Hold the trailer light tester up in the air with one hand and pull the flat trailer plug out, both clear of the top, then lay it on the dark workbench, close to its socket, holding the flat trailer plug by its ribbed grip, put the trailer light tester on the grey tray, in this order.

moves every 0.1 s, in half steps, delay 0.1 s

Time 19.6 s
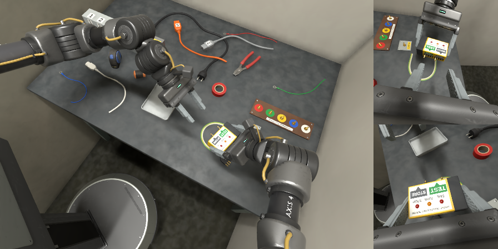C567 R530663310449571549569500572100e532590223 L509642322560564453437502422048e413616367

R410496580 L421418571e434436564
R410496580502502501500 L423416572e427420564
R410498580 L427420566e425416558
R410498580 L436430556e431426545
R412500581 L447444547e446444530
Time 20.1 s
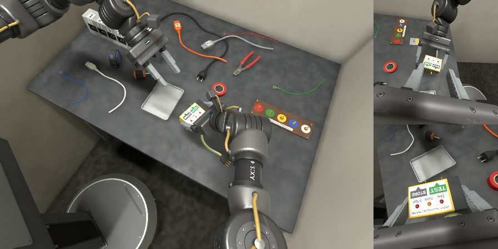C567 R505662332449570549569500572100e526594236 L489621340560565453437502422048e394600384

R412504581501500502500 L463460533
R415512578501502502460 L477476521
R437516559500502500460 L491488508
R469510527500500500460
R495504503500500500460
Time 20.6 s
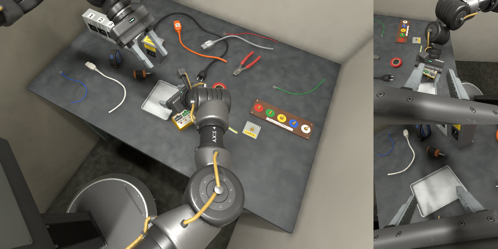C567 R485664351448570550570501572077e513598254 L481613347560564452437501423048e385591388

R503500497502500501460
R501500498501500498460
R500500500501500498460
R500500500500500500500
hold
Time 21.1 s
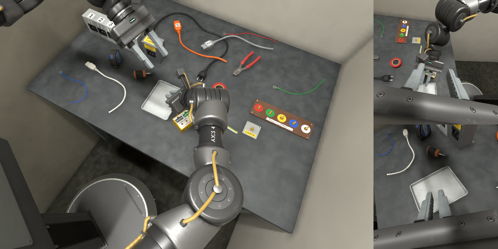C567 R485665350449570550570500572005e513598255 L482613346559564452437501423048e385591388

hold
R506502493500502500540
R515504485500502500540
R526506474500504500540
R538508463500508500540
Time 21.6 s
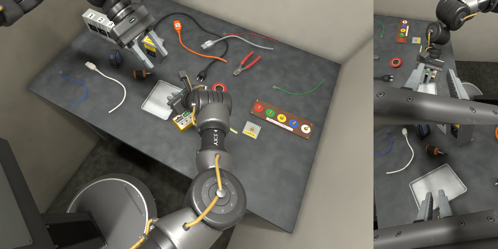C567 R487665348449570551571500571021e514599253 L482613346559564452437501423048e385591388

R552512448500510500540
R558514442502512501540
R553514447502510501540
R544514455500508500539
R532508470500506500500
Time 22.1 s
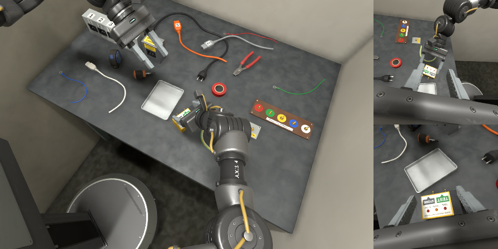C567 R501669335454569556577500564093e523602238 L482613346559565452437501423048e385591388

R518504482500504500500
R507502491
hold
R500500500
hold
hold
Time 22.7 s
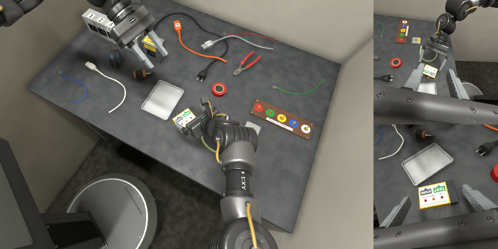C567 R504670331455569557578500562110e526603232 L482613346559564452437501423048e385591388

R498506501
R497512503
R496524505
R493534509
R491538510
R491536510
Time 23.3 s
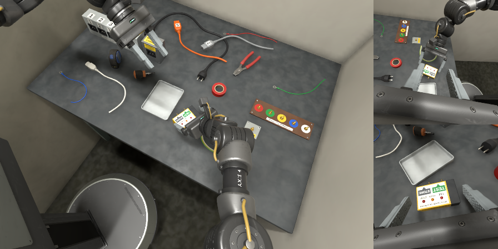C567 R503675333455569557578500562110e524605234 L482613346559565452437501423048e385591388

R491534510
R491530510
R493522509
R496514505
R497508503
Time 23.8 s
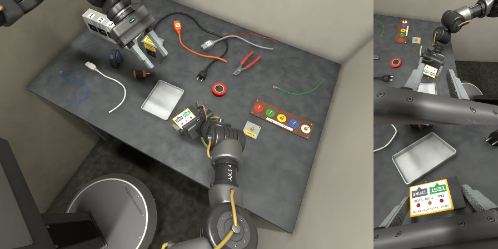C567 R501683335455569557578500562110e520610239 L482613346559565452437501423048e385591388

hold
hold
R501498498500500500460
R501498498500500500460
R500498500500500500460
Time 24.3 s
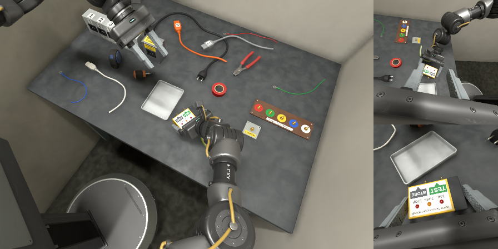C567 R501684336455569557578500562110e519610239 L482613346559564452437501423048e385591388

R500500500500500500460
R500500500500500500490
R500500500500500500490
R500500500500500500490
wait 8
R502492501
R502482501
R500464500
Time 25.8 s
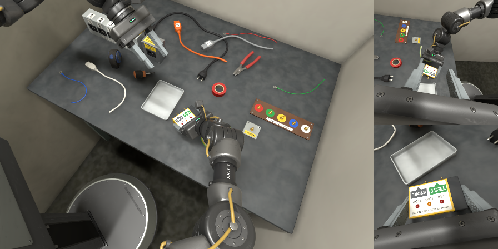C567 R501684336455569556578500562100e519610239 L482613346559564452437501423048e385591388

R495452503500498500500
R478448519500494500500
R458456536500490500500
R441474552500488500500
R433492560500486500500
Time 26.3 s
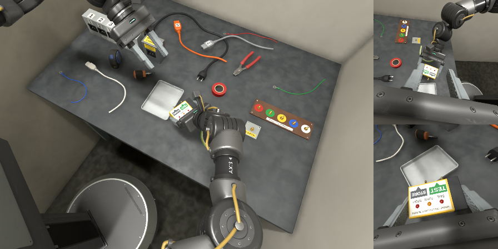C567 R497673340453569555576500565100e520604242 L482613346559565452437501423048e385591388

R430500561500486500500
R435502558500486500500
R447510547500488500500
R458516536500492500500
R472516523500496500500
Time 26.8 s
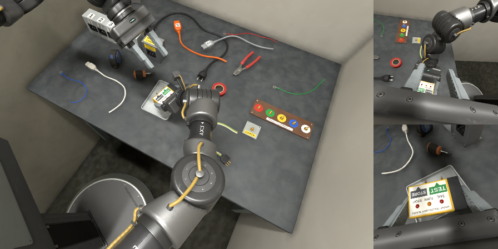C567 R480673355446569548567500574100e504602262 L482613346559564452437501423048e385591388

R483510514502496501500
hold
R498500501
hold
hold
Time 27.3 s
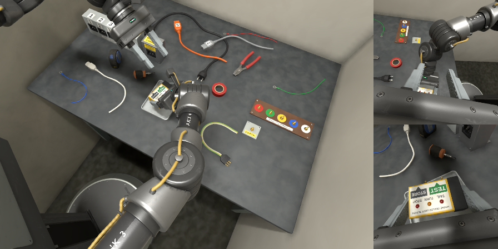C567 R476675358445569547565500576100e497603267 L482613346559564452437501423048e385591388

R500504500
R498510499
R498516499
R498522499
R498524499
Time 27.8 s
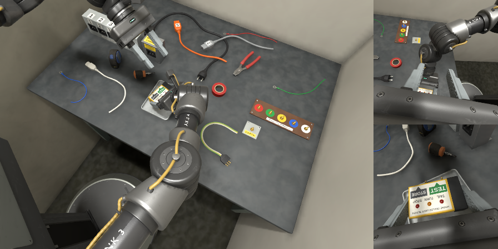C567 R475678359445569547565500576100e496604268 L482613346559564452437501423048e385591388

R498520499
R500514500
R500510500
R500506500
hold
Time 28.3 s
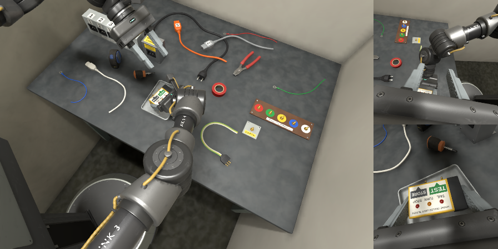C567 R475683359445569547565500576100e492607269 L482613346559564452437501423048e385591388

hold
R500500500500500500510
hold
hold
hold
R501498498
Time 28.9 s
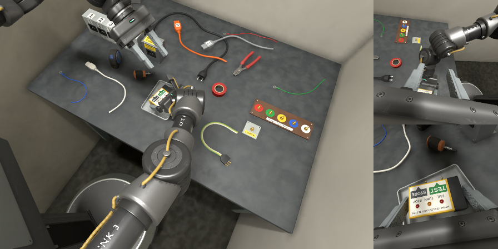C567 R475683359445569547565500576110e492607270 L482613346559564452437501423048e385591388

R503492497
R506482493
R509466490
R517448486
R522432481500500500500
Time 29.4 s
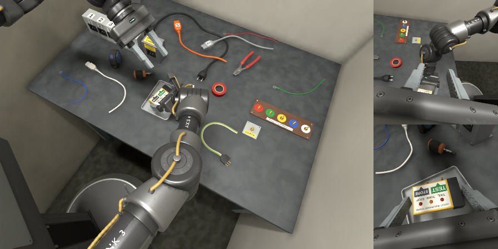C567 R477678357445569547565500576110e497605267 L482613346559564452437501423048e385591388

R523426478
R523428479
R520438483
R514456487e521480485
R509472492e510492493
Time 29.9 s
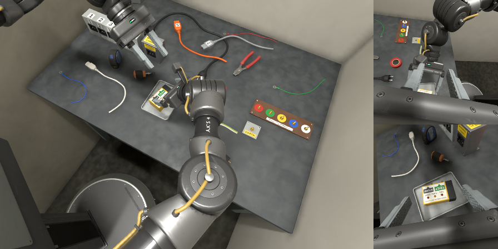C567 R482660352445569547565500576110e510595259 L482613346559564452437501423048e385591388

hold
R502496499
hold
hold
hold
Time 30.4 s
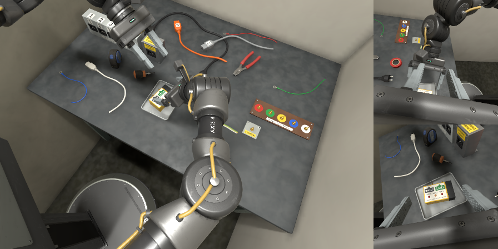C567 R483658352445569547565500576110e511594258 L482613346559564452437501423048e385591388

hold
hold
hold
hold
hold
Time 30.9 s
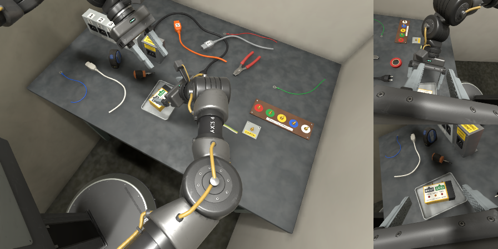C567 R483658352445569547565500576110e511594258 L482613346559564452437501423048e385591388

done
